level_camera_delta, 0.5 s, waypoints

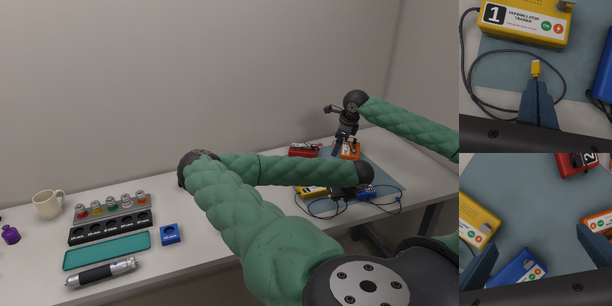R 373 694 1087, -16 96 22, 42 -13 90, 103. L 324 797 890, -12 87 48, 97 0 23, 1. Camera 845, -4 54 84, 100 8 0

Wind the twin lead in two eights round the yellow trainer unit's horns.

R500500499498492500500 L474381495499495496499
